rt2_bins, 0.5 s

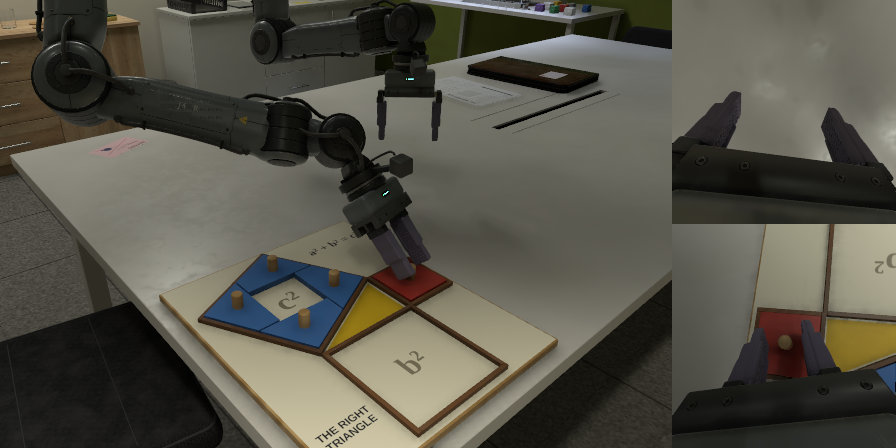R 572 -276 52, 63 -12 -77, -19 -98 0, 40. L 451 75 121, 8 -15 -99, -96 -27 -4, 94. Base. Camera 753 -960 497, -36 80 -48, 91 41 1

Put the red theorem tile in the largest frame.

0 128 127 124 129 129 128 255 128 128 128 128 128 128 0 128 128 128
